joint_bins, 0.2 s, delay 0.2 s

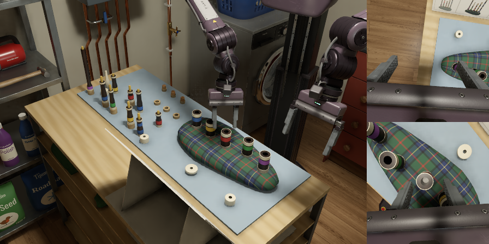R joints 78 16 -107 79 -51 -15 111, 533 9 156, 23 19 -95, 64 -77 0, 56. L joints 107 49 -124 88 -51 1 120, 611 303 289, 34 -5 -94, -15 -99 0, 110. Torso joints 925. Base. Camera 1389 499 903, -63 -49 -60, -61 79 0

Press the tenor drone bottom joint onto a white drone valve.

132 155 129 146 128 128 122 109 128 128 128 128 128 128 128 255 128 128 128 128
